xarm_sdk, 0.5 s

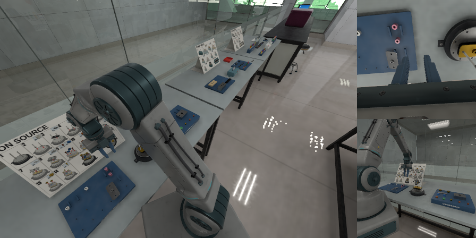R 416 303 151, -14 -8 -99, 50 -87 0, 26. Base. Camera -1 120 698, 65 -26 -71, -37 -93 0
arm.set_servo_cartesian([415.8, 303.2, 150.8, -179.9, 9.2, 29.7])
arm.set_gripper_position(203)
base.move(0.0, 0.0, 0.0)

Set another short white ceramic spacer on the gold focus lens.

arm.set_servo_cartesian([386.6, 427.2, 111.9, -179.9, 18.4, 29.8])
base.move(0.1, 0.0, 0.0)
